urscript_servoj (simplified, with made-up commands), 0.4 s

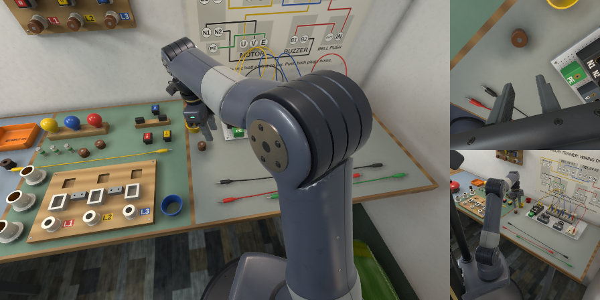R joints -52 37 61 -10 92 -43, 389 360 100, 3 -24 -97, 99 10 0, 34. Torso joints 327. Base. Head 20 52. Camera 11 180 545, 58 21 -79, 34 -94 0
servoj([-0.9088, 0.6438, 1.0596, -0.1724, 1.6134, -0.7578])
rq_move(176)
set_torso([0.327])
set_base([0.000, 0.000, 0.0000])
set_head([0.3474, 0.9077])

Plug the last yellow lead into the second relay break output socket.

servoj([-1.1341, 0.8643, 0.7784, -0.3860, 1.8196, -0.8924])
set_base([0.000, 0.000, -0.0002])
